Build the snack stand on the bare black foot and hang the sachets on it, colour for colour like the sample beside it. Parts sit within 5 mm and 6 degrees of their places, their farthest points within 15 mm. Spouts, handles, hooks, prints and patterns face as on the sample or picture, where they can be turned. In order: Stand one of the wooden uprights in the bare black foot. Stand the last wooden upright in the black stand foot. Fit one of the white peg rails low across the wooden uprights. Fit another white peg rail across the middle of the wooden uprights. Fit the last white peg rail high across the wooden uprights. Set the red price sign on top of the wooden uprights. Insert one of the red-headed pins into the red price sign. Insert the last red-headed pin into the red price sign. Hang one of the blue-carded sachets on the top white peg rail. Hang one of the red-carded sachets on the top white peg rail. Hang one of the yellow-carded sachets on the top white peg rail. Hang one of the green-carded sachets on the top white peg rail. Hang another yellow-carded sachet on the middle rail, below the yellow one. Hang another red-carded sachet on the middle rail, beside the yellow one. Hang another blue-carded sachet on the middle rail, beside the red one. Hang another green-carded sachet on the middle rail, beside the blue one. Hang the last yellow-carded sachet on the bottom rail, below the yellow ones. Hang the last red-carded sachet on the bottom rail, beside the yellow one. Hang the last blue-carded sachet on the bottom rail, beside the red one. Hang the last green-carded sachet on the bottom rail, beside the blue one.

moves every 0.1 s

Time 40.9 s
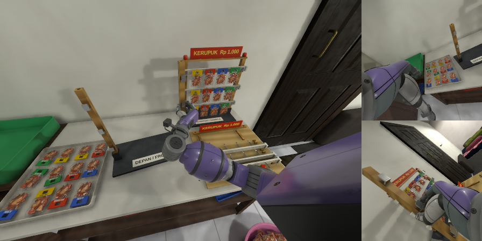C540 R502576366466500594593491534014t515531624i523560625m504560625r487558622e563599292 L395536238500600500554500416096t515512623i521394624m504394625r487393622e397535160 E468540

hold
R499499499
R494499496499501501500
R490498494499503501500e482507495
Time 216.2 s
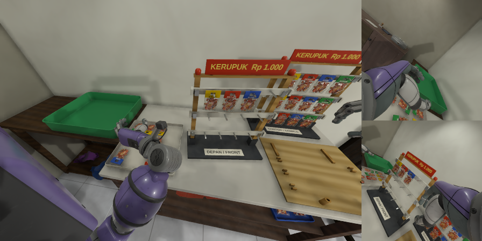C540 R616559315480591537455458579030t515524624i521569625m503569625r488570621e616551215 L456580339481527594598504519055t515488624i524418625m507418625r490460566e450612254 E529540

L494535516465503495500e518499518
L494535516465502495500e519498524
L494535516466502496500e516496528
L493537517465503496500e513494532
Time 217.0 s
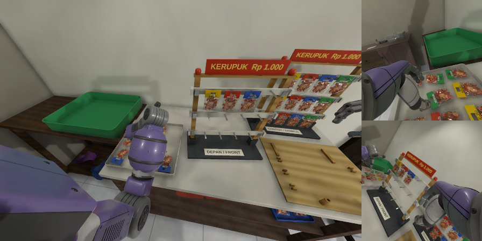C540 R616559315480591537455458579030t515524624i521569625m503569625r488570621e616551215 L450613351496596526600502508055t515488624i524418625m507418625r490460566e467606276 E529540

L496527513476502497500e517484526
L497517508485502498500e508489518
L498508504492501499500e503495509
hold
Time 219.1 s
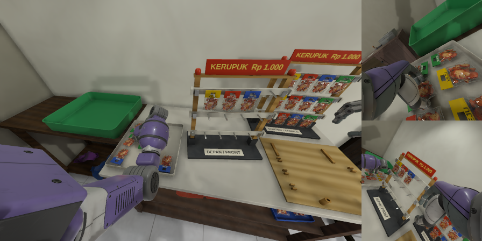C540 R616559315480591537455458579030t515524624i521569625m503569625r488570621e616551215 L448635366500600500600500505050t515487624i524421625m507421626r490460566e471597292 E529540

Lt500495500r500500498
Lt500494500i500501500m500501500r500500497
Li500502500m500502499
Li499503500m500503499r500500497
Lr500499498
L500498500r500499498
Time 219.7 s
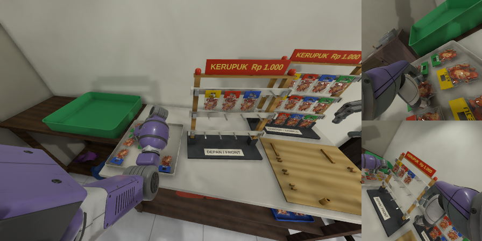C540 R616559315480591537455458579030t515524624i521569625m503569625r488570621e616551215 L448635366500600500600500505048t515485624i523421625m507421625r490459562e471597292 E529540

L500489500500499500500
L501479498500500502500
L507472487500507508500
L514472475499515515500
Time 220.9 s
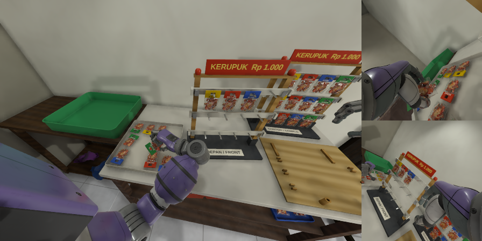C540 R616559315480591537455458579030t515524624i521569625m503569625r488570621e616551215 L477612341437574524553563443047t515484624i523422625m507422625r490459561e467610265 E529540

L552481486500522523500
L552480487500522522500
L552480488499522522500
L551480489499522522500
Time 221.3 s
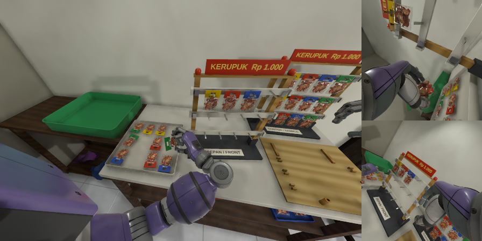C540 R616559315480591537455458579030t515524624i521569625m503569625r488570621e616551215 L498603336428552545509572432047t515484624i523422625m507422625r490459561e470609264 E529540

L552480489499522522500
L550480490500521521500
L550480492500521521500e506496508
L551479494499522521500e507496511
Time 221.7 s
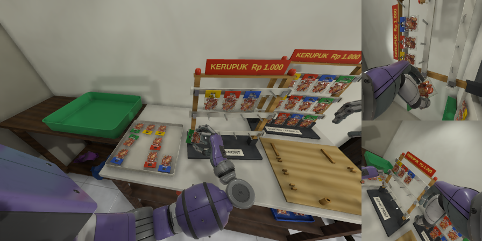C540 R616559315480591537455458579030t515524624i521569625m503569625r488570621e616551215 L520593333432530567465568435047t515484624i523422625m507422625r490459561e473608266 E529540

L551479496499522521500e509495511
L550479497500521520500e510495511
L550479499500521520500e511493513
L550478500499521520500e512491516
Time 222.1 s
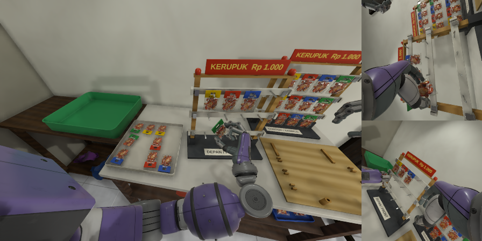C540 R616559315480591537455458579030t515524624i521569625m503569625r488570621e616551215 L543583333449512585429550451047t515484624i523422625m507422625r490459561e478606271 E529540

L549478502499521520500i501503499e511486527
L549479503499521520500e513483530
L549479505499520520500e515482526
L549478506499520520500e517480526
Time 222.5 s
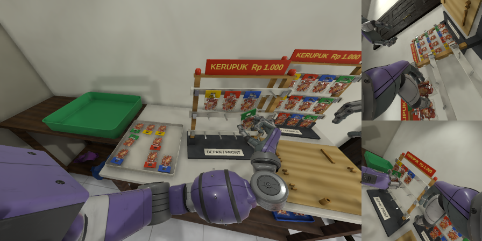C540 R616559315480591537455458579030t515524624i521569625m503569625r488570621e616551215 L565574334474502597407525475047t515484624i524422625m507422625r490459561e484599281 E529540

L547478508499520519500e516471535
L543479510499519517500e515468535
L528487515499513511500e509476525
L514494517499507505500
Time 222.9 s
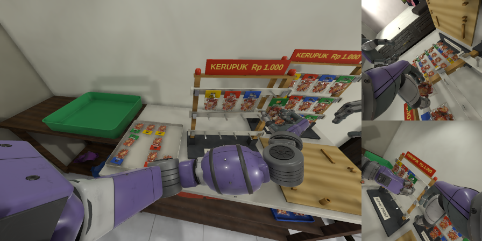C540 R616559315480591537455458579030t515524624i521569625m503569625r488570621e616551215 L583566338498499600400501498047t515484624i524422625m507422625r490459561e490588293 E529540

L504498512
L501499505
hold
hold
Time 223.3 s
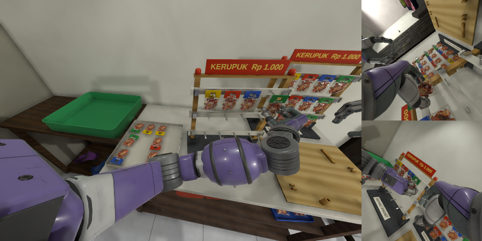C540 R616559315480591537455458579030t515524624i521569625m503569625r488570621e616551215 L584565342501500600400500501047t515484624i524422625m507422625r490459561e490587295 E529540

L499501507500499500500
L498502513500498500500
L499501515
L500499513
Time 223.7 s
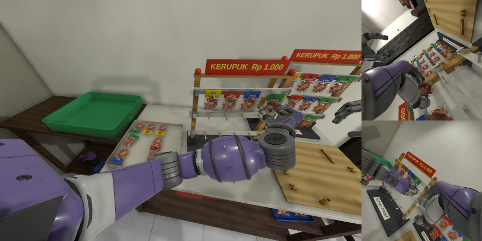C540 R616559315480591537455458579030t515524624i521569625m503569625r488570621e616551215 L584566346499500600400500499047t515484624i524422625m507422625r490459561e490586296 E529540

L500499513
L500500512
L500502510
L500503508
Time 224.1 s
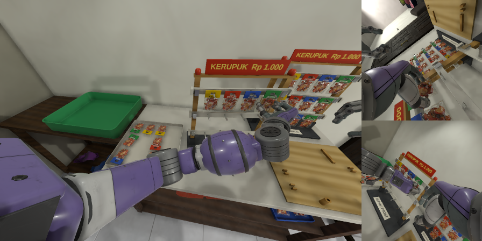C540 R616559315480591537455458579030t515524624i521569625m503569625r488570621e616551215 L584566351499500600400500499047t515484624i524422625m507422625r490459561e489584298 E529540

L500503505
hold
L500500500
Lt501495499i499501500
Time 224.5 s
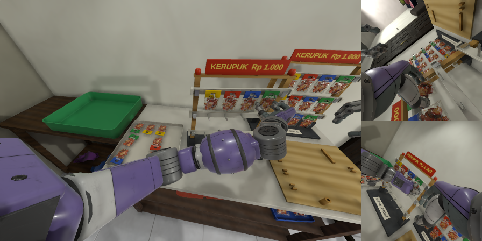C540 R616559315480591537455458579030t515524624i521569625m503569625r488570621e616551215 L584566352499500600400500499047t515484624i524423625m507422625r490459561e489584298 E529540

hold
L501500499
Lt501497500
Lt500499500i500501500m500501500
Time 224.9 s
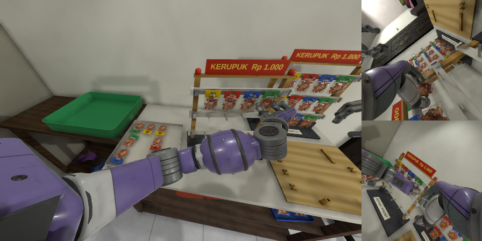C540 R616559315480591537455458579030t515524624i521569625m503569625r488570621e616551215 L584566352499500600400500499046t515483624i524422625m507422625r490459561e489584298 E529540

Lt500501500i501500500m500499500
Lt500501500i500499500m500498500
Lt500502500i500498500m500497500
Lt500503500i500497500m500497500
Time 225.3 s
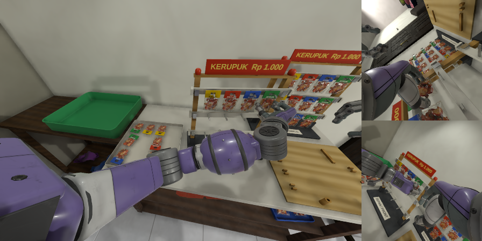C540 R616559315480591537455458579030t515524624i521569625m503569625r488570621e616551215 L584566352499500600400500499050t515485624i524421625m507420625r490459561e489584298 E529540

Li500497500
Lt500503500r500500501
Lr500501503
Lr500501504
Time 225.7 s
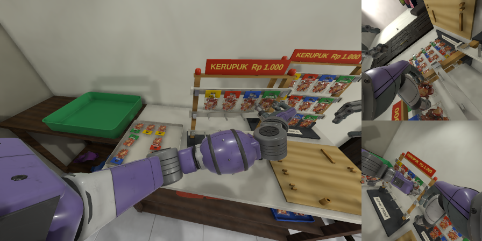C540 R616559315480591537455458579030t515524624i521569625m503569625r488570621e616551215 L584566352499500600400500499055t515488624i524418625m507418625r490459562e489584298 E529540

L500500498
L500499489r500500502
L499498478500499500500m500499500
L495498467500498498500r500500501
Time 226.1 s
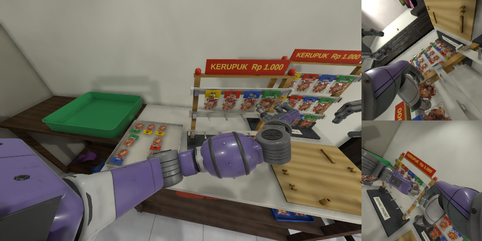C540 R616559315480591537455458579030t515524624i521569625m503569625r488570621e616551215 L584566347498500600400500498056t515489624i524418625m507418625r490460565e490586296 E529540

L488499461499495495500e499510489
L472504473499489490500e491511493
L457509488499483484500e484516490
L450512498498481481500e482521485
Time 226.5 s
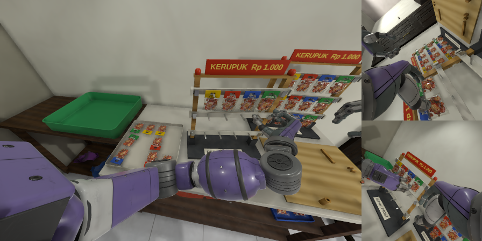C540 R616559315479591537455458579030t515524624i521569625m503569625r488570621e616551215 L572568336484502599402514484056t515489624i524418625m507417625r490460566e486592292 E529540

L449512500498480481500e483520484
L448512500499480481500e484517484
L448511501499479480500e484515485
L448512502499479480500e486513486
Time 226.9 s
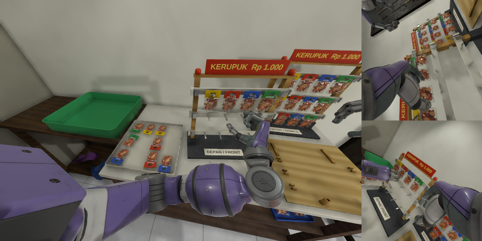C540 R616559315479591537455458579030t515524624i521569625m503569625r488570621e616551215 L550573335460513591418540458056t515489624i524418625m507417625r490460566e479599285 E529540

L448513502498479481500e486512487
L449512502498480481500e486510488
L448512503499479480500e486509486
L446512505499479480500e487510484
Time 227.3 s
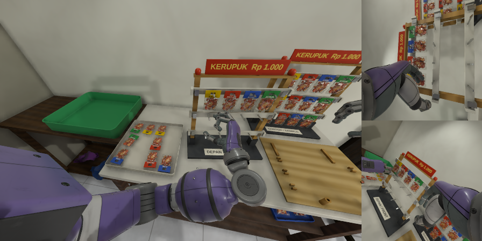C540 R616559315479591537455458579030t515524624i521569625m503569625r488570621e616551215 L527579335441530575449558437056t515489624i524418625m507417625r490460566e472604279 E529540

L448512507498480481500
L447513508498479481500
L448512509499479481500
L447513511498479481500e486503497
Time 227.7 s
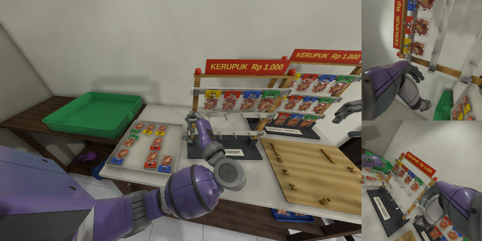C540 R616559315479591537455458579030t515524624i521569625m503569625r488570621e616551215 L504584337433549556487566426056t515489624i524418625m507417625r490460566e467607274 E529540

L446513513498479480500e485502499
L447513514498479480500e487501499
L448514514498479480500e489501499
L448514516498479480500
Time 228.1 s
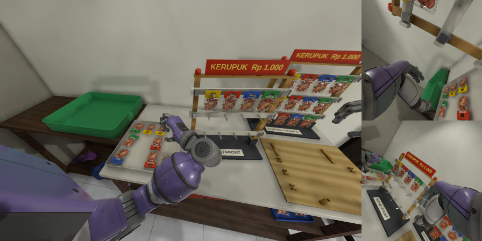C540 R616559315479591537455458579030t515524624i521569625m503569625r488570621e616551215 L482591341437570534529561426056t515489624i524418625m507417625r490460566e461608274 E529540

L448515519499478479500
L454518522498478478500
L459521527498477477500
L471525535498476477500
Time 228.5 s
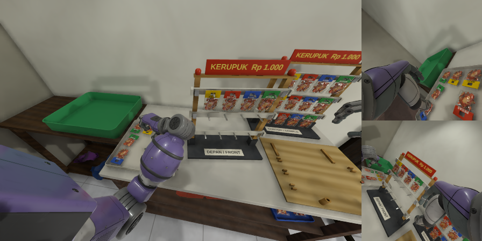C540 R616559315480591537455458579030t515524624i521569625m503569625r488570621e616551215 L462600349456589514569543442056t515489624i524418625m507417625r490460566e462607277 E529540

L485529540498477477500e522484530
L500530543499479479500
L512530542499482482500
L520529540499484484500
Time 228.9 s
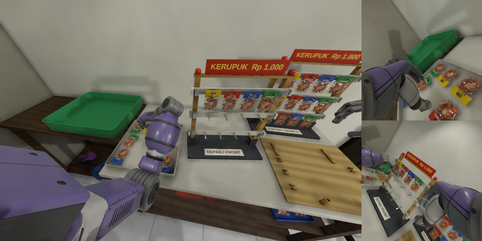C540 R616559315480591537455458579030t515524624i521569625m503569625r488570621e617551215 L461613366483599501593517468056t515489624i524418625m507417625r490460566e472598290 E529540

L523526535500487486500e518471531
L520519528500490489500e510475526
L513513519500494492500e506481518
L507506509500497496500
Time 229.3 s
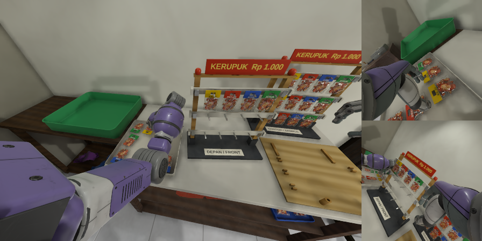C540 R616559315480591537455458579030t515524624i521569625m503569625r488570621e616551215 L469622377499600499598501483056t515489624i524418625m507417625r490460566e478587301 E529540

hold
hold
hold
L501504507
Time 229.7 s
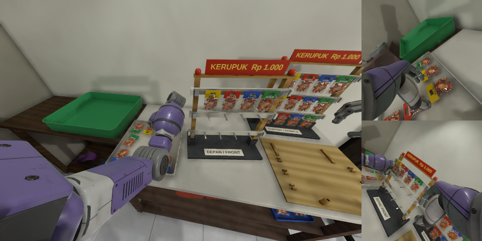C540 R616560315480591537455458579030t515524624i521569625m503569625r488570621e616551215 L470622378500600499599500484056t515489624i524418625m507417625r490460566e478587302 E529540

L501509515501501500500
L501513523
L501517526501501500500
L500518521
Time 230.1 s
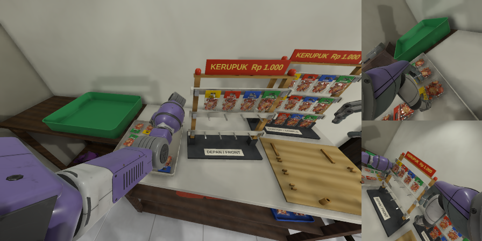C540 R616560315480591537455458579030t515524624i521569625m503569625r488570621e616551215 L470628387500600499598500483056t515489624i524418625m507417625r490460566e478579308 E529540

L500519514501501500500
L500516507
L501512502
L500506500
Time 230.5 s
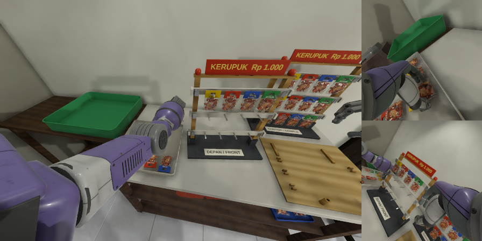C540 R616560315480591537455458579030t515524624i521569625m503569625r488570621e616551215 L470634390500600500598500482056t515489624i524418625m507417625r490460566e477572313 E529540

hold
hold
Lt500497500i500503500m500502500
Lt500495500i500505500m500505500
Lt500495500
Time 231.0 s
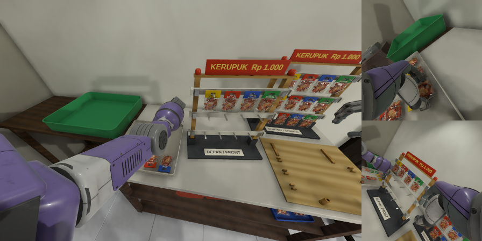C540 R616560315480591537455458579030t515524624i521569625m503569625r488570621e616551215 L470635390500600500598500482052t515487624i524420625m507419625r490460566e477572313 E529540

Lt500500501i500500501m500505500
Lt500496500i500501500m499500500
Lt500495500r500500498
Lt500494499i500502500r500500497
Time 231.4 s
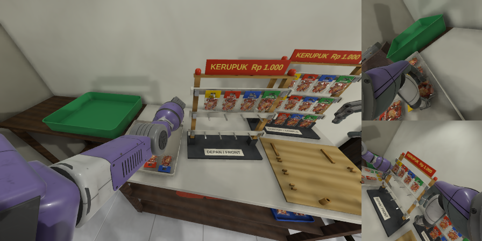C540 R616560315480591537455458579030t515524624i521569625m503569625r488570621e616551215 L470635390500600500598500482050t515486625i524421625m506421625r490460565e477572313 E529540

Lm500502500
Li499503500r500500497
Lm501503500r500499498
Lr500499498
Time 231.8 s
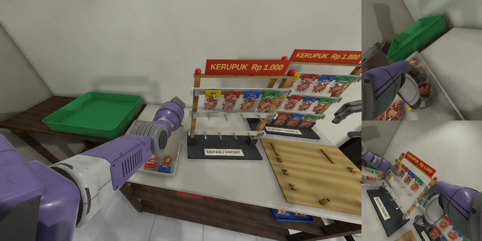C540 R616560315480591537455458579030t515524624i521569625m503569625r488570621e616551215 L470635390500600500598500482048t515485624i523421625m506421625r490459561e477572313 E529540

L500498500
L500489500
L499479499500501501500
L490473494500505505500
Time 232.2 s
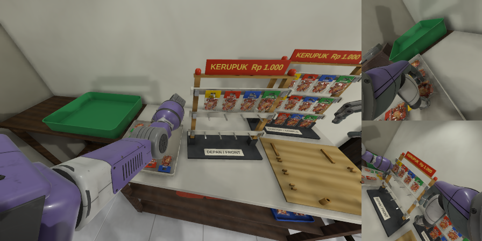C540 R616560315480591537455458579030t515524624i521569625m503569625r488570621e616551215 L469629390498600501598502480048t515485624i523421625m507421625r490459561e477574312 E529540

L480472487501509510500
L473476478501515516500
L469480471502521521500
L475484467502523524500
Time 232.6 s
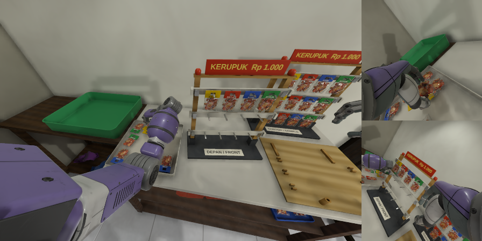C540 R616560315479591537455458579030t515524624i521569625m503569625r488570621e616551215 L457618380474596507587526458048t515484624i523422625m507422625r490459561e470592298 E529540

L487486465502524525500
L502488467502525525500
L513490468502525526500
L523491470502525526500
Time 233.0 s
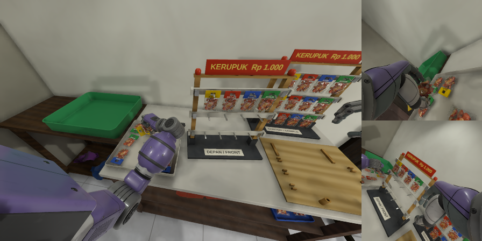C540 R616560315479591537455458579030t515524624i521569625m503569625r488570621e616551215 L458613367447581524552554433048t515484624i523422625m507422625r490459561e457605280 E529540

L530492472502525525500e472509474
L535492472503525525500e474506480
L537492474503524525500e477503485
L540492474502525525500e479501488
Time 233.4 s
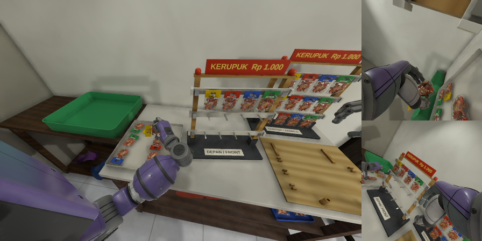C540 R616559315479591537455458579030t515524624i521569625m503569625r488570621e616551215 L472608356434557548503566425048t515484624i523422625m507422625r490459561e446608270 E529540

L540491475502525525500e480498492
L541492476503525525500e481497496
L541492477503525525500t500496500i501503500m499502499e482496500
L541492477502525525500e483495503
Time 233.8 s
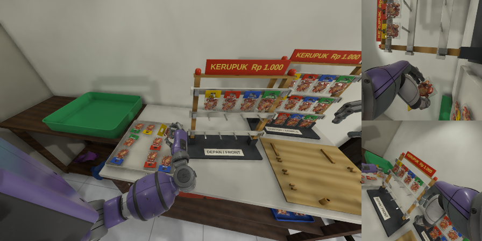C540 R616559315479591537455458579030t515524624i521569625m503569625r488570621e616551215 L490603347440532573453560435047t515484624i524422625m506422625r490459561e438607268 E529540

L541491477502525525500e484494506
L541491478503526525500e485493509
L540491480503525525500e487492513
L541491483503525525500e490490518
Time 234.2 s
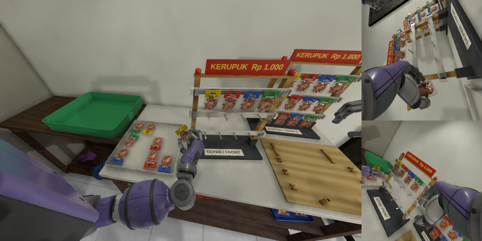C540 R616559315480591537455458579030t515524624i521569625m503569625r488570621e616551215 L509598339463511592415537462047t515484624i524422626m506422625r490459561e432605271 E529540

L541490489502525524500
L541490496502525524500
L540490502502524523500
L530492509502518517500
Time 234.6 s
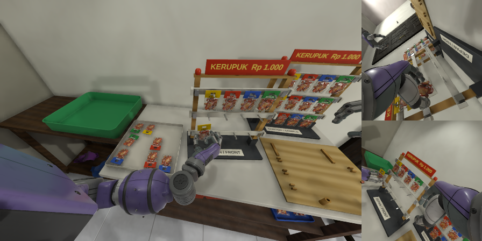C540 R616559315480591537455458579030t515524624i521569625m503569625r488570621e616551215 L527594337495500600400506495047t515484624i524423626m506422625r490459561e431600282 E529540

L517495516501511510500
L507499515
L502500507500501501500
hold
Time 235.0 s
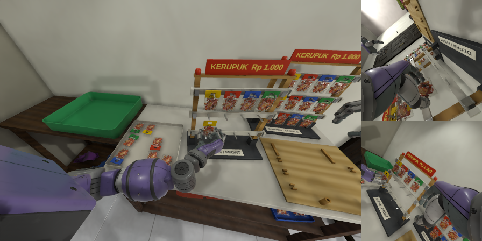C540 R616559315480591537455458579030t515524624i521569625m503569625r488570621e616551215 L530593342501500600400500501047t515484624i524423626m506422625r490459561e431596288 E529540

hold
L500500508
L499500514500501499500
L499500516
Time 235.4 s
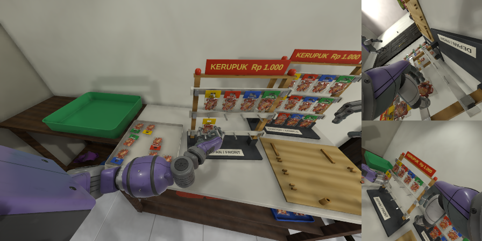C540 R616559315480591537455458579030t515524624i521569625m503569625r488570621e616551215 L529593345501500600400501501047t515484624i524423626m506422625r490459561e431595289 E529540

L500500514e500494508
L500500513
L500501512
L500502510
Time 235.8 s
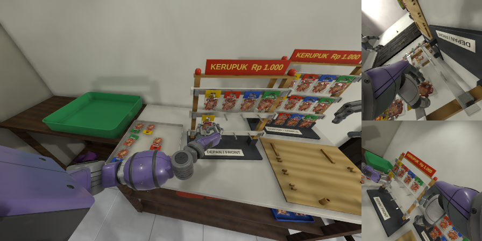C540 R616560315480591537455458579030t515524624i521569625m503569625r488570621e616551215 L529593351501500600400501501047t515484624i524423626m506422625r490459561e431593292 E529540

L501503509
hold
hold
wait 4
L500500499t500497500i499502500m501501500
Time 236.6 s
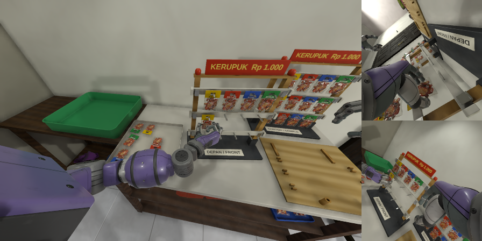C540 R616560315480591537455458579030t515524624i521569625m503569625r488570621e616551215 L530594353501500600400501501047t515484624i524423626m506422625r490459561e431593292 E529540

Lt500499500i500501500m500501500
Lt500501500i500499500m500499500
Lt500501500i500498500m499498500
Lt500502500i500498500m500497500
Lt500503500i500497500m500497500
